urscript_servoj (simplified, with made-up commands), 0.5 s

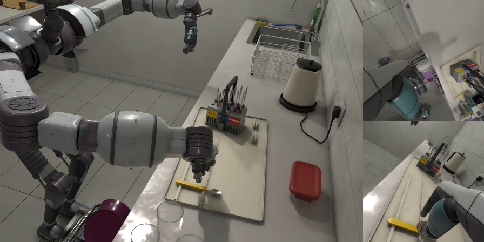R joints 127 45 -101 68 133 -67 -68, 863 -259 962, 0 4 -100, 15 99 4, 3, tips 22 41 153, 24 76 155, 9 54 93. L joints 90 93 -51 105 143 -77 109, 588 413 1139, 16 -99 0, -1 0 100, 29, tips 22 -34 153, 30 -82 155, 6 -83 154. Torso joints 380. Base. Camera 1009 -1040 1699, -23 80 -56, 94 32 7
right: servoj([2.2213, 0.7784, -1.7694, 1.1883, 2.3153, -1.1690, -1.1847])
right: rq_move(248)
right: set_thumb([0.022, 0.041, 0.153])
right: set_index([0.024, 0.076, 0.155])
right: set_middle([0.009, 0.054, 0.093])
left: servoj([1.5631, 1.6260, -0.8878, 1.8369, 2.4989, -1.3375, 1.8994])
left: rq_move(194)
left: set_thumb([0.022, -0.034, 0.153])
left: set_index([0.030, -0.082, 0.155])
left: set_middle([0.006, -0.083, 0.154])
set_torso([0.380])
set_base([0.000, 0.000, 0.0000])

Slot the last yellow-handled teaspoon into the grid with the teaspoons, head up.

right: servoj([2.1757, 0.7903, -1.7608, 1.1808, 2.3065, -1.1507, -1.2212])
right: set_thumb([0.022, 0.042, 0.153])
right: set_middle([0.009, 0.054, 0.092])
left: servoj([1.5642, 1.6266, -0.8866, 1.8370, 2.4995, -1.3386, 1.9002])
left: rq_move(193)
left: set_middle([0.006, -0.082, 0.154])
set_torso([0.379])
set_base([0.000, 0.000, 0.0002])
